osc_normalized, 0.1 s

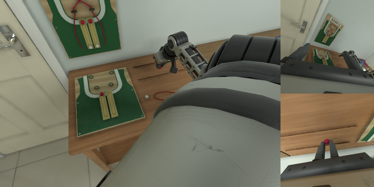R 349 -559 870, 39 -21 -90, 46 89 0, 16. L 398 93 1147, 55 -83 -7, -78 -54 32, 110. Base. Head -52 52. Camera 87 -59 1342, 38 -48 -79, -78 -62 0

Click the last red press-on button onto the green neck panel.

[0.054, 0.130, -0.001, -0.006, 0.000, 0.046, 1.00, 0.000, 0.000, 0.000, 0.000, 0.000, 0.000, -1.00, 0.000, 0.000, 0.000, 0.000, 0.000]
